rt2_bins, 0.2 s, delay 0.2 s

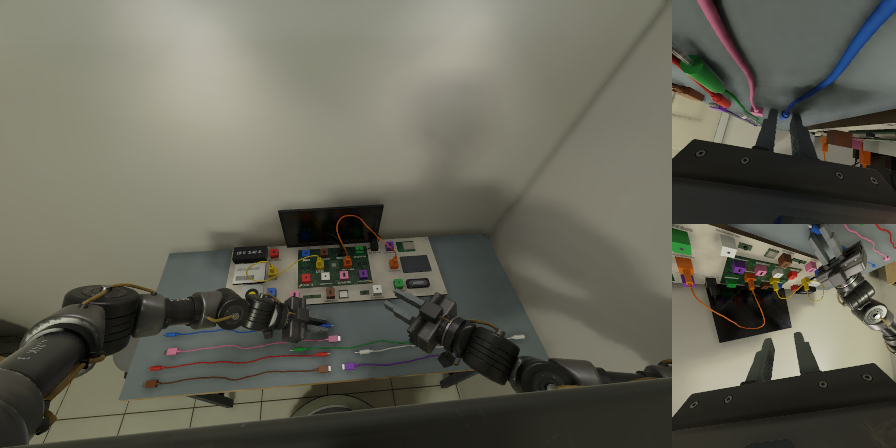R 363 -162 222, 70 61 -37, -66 75 -1, 29. L 389 9 15, -3 -79 -61, 100 -3 0, 19. Base. Head -5 52. Camera 124 -5 826, 62 -5 -79, -9 -100 0

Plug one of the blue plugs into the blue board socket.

0 128 128 128 128 128 128 188 128 128 128 128 128 128 255 128 128 128 128 128
